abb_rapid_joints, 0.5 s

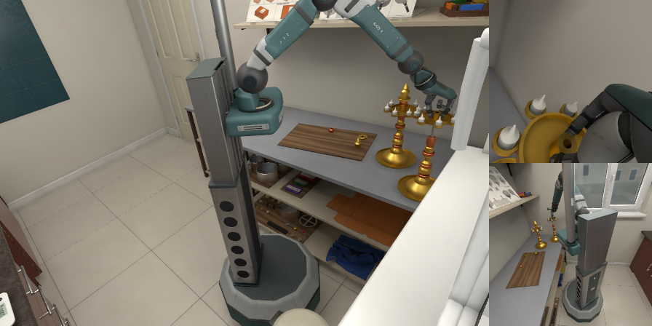R joints 0 41 96 5 15, 701 24 346, 3 15 -99, 98 -20 0, 10, tips 15 29 124, 15 63 125, 7 45 62. Torso joints 810. Base. Camera 244 -1036 865, -21 82 -53, 98 15 -15
MoveAbsJ [-0.1,41.2,95.9,5.1,14.8], vmax, fine, tool0;
g_MoveTo 10.5;
Set_thumb [15.1,28.5,124.4];
Set_index [15.2,62.8,125.4];
Set_middle [6.9,45.3,62.5];
Set_torso [809.8];
Set_base [0.0,0.0,0.0];

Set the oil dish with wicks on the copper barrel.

MoveAbsJ [0.3,43.1,97.5,0.3,20.2], vmax, fine, tool0;
g_MoveTo 0.0;
Set_thumb [17.0,43.4,120.5];
Set_index [18.2,47.8,120.6];
Set_middle [6.8,45.3,63.3];
Set_base [0.1,0.0,0.0];
